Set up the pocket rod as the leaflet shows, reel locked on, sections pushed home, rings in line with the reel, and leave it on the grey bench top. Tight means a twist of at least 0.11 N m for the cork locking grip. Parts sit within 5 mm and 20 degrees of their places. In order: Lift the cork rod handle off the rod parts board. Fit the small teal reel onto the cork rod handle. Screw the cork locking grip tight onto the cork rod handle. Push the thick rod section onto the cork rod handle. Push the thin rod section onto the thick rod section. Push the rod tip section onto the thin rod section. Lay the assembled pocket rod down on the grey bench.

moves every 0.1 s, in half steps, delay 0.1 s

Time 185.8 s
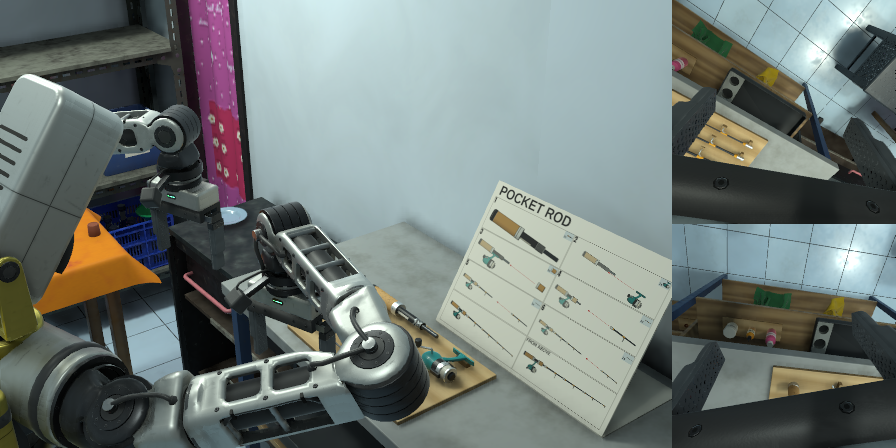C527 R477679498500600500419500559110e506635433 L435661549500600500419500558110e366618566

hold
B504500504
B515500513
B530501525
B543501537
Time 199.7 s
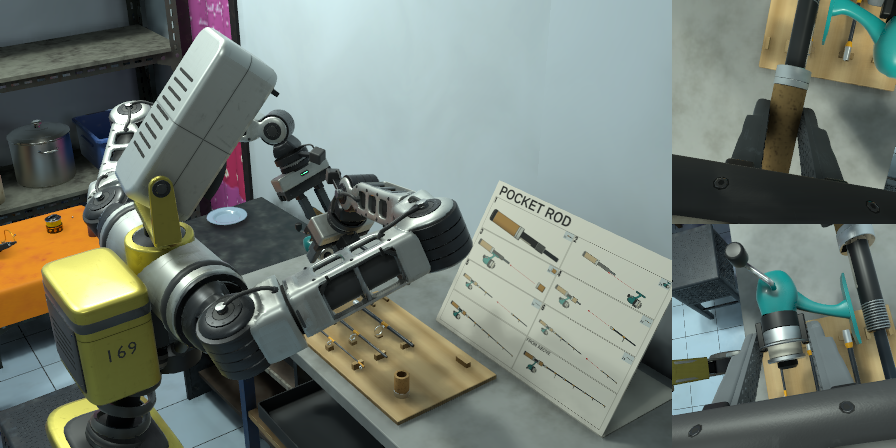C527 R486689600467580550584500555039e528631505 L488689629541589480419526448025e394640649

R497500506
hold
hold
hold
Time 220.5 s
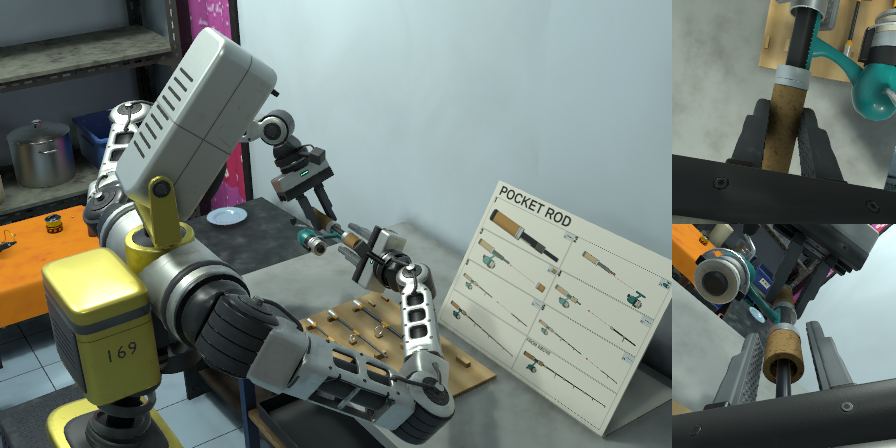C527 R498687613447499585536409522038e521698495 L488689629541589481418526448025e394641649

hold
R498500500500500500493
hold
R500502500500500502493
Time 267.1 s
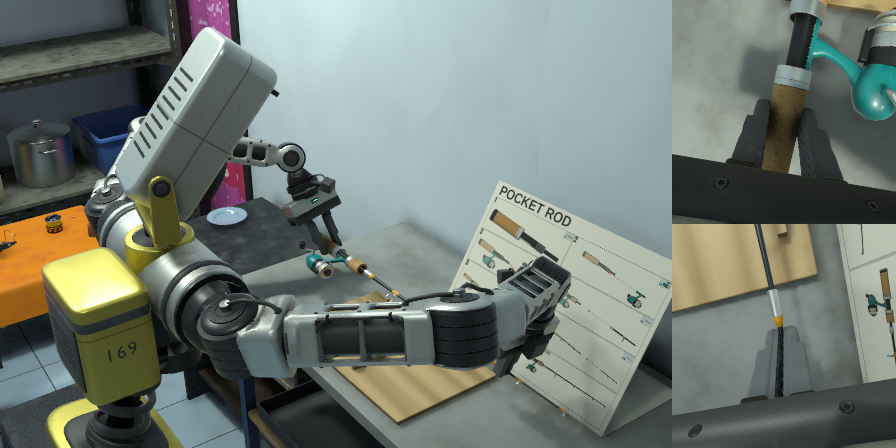C527 R560714538479594526585504553003e532645466 L490715650537590478418521447025e400649651

hold
R497498504502500500500
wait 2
R500500498
R503500494
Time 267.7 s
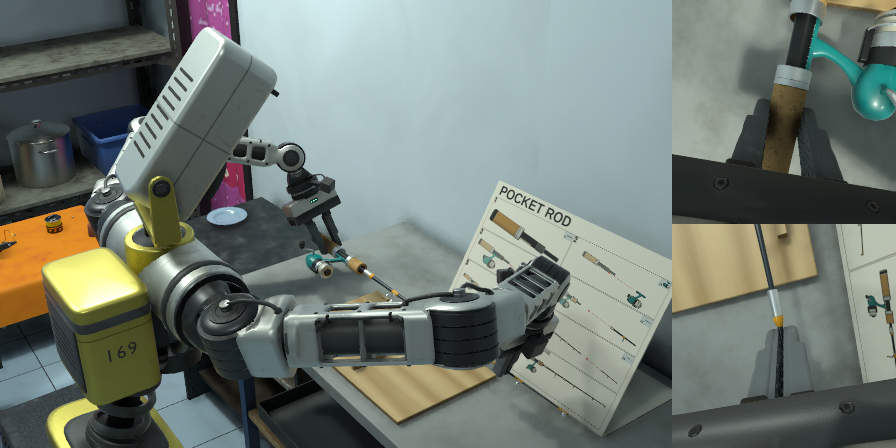C527 R560714538479594526585504553003e532645466 L490714650537590478418521447025e400649651

R505502493
R505502493
hold
R500500498
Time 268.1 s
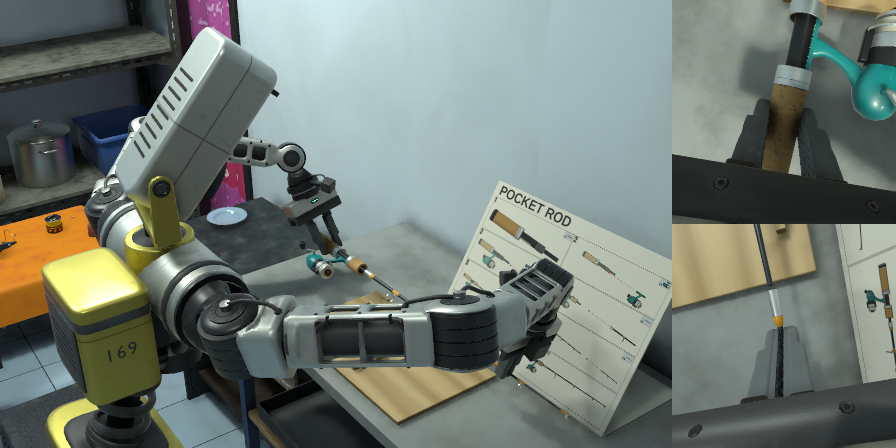C527 R561715537479594527585504553003e532645465 L490714650537590478418521447025e400649651

R500500498
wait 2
R498500502
R497500504e499492504
R497500507
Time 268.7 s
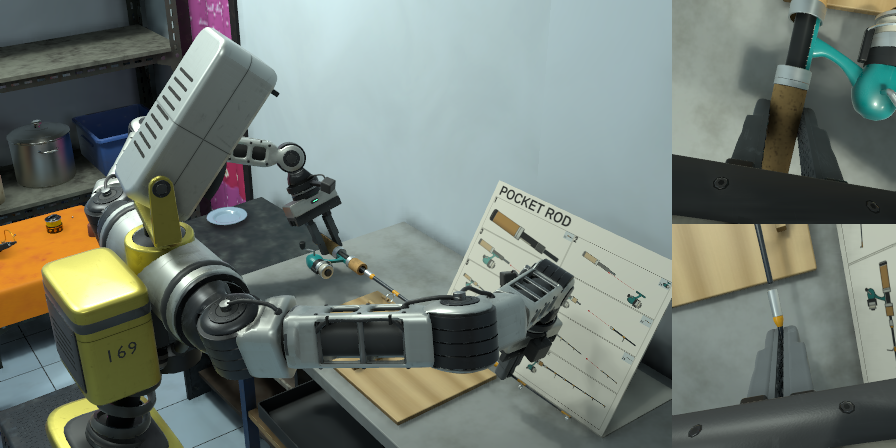C527 R561715537479594526585504553003e532645465 L490714650537590478418521447025e400649651

R496498509
R495500507
R497500504
R498500502
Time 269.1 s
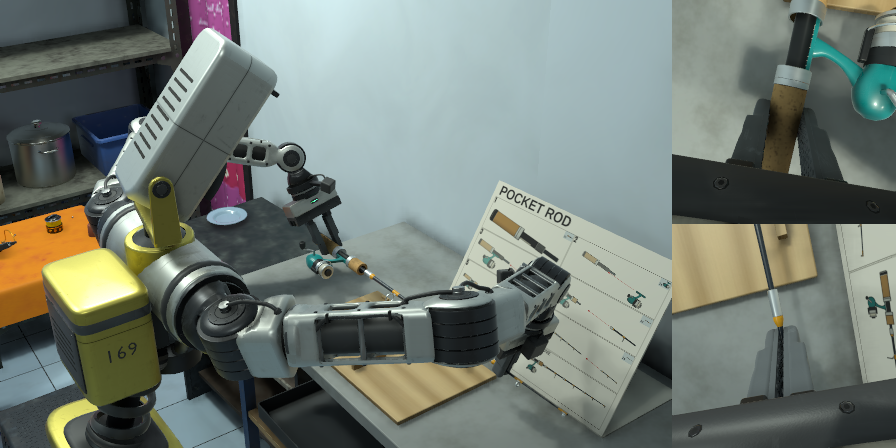C527 R560715539479594526585504553003e532644466 L490714650537590478418521447025e400649651

hold
R500500500
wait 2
R497500506
R494500511
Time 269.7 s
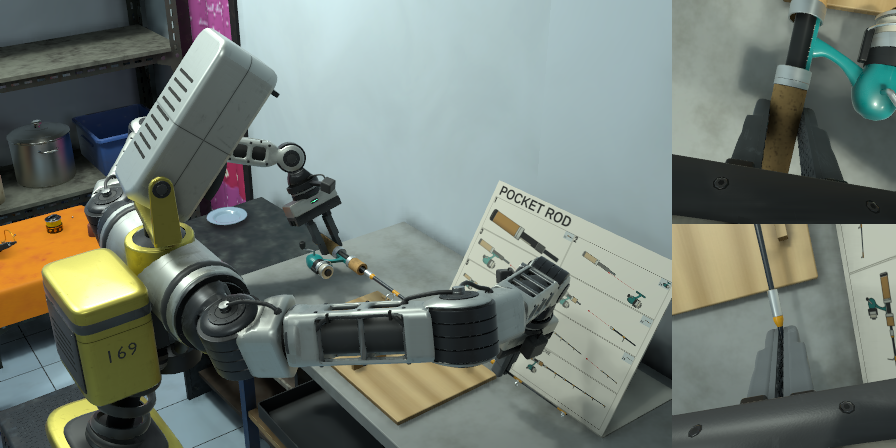C527 R560715539479594526585504553003e532644467 L490714650537590478418521447025e400649651

R491500515
R488500518
R488500518
R488500518
